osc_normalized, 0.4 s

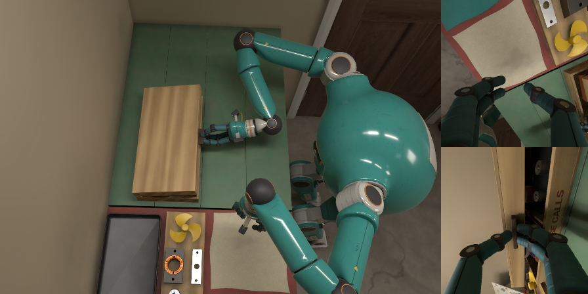R 546 -52 864, 97 10 -22, -22 1 -98, 6, tips 0 -11 143, 12 11 144, -12 11 145. L 403 260 934, 0 1 -100, 86 -51 0, 30, tips 0 24 145, 12 -23 146, -12 -23 147. Base. Camera 539 601 2126, -3 -44 -90, -100 0 4

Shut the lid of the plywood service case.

[-0.032, 0.001, -0.128, 0.000, -0.113, 0.010, 1.00, 0.000, 0.001, -0.007, 0.000, 0.000, 0.000, 0.000, 0.000, 0.000, 0.000, 0.000, 0.000, 0.000, 0.000, 0.000, 0.52, 0.000, 0.000, 0.000, 0.000, 0.000, 0.000, 0.000, 0.000, 0.000, 0.000, 0.000, 0.000]
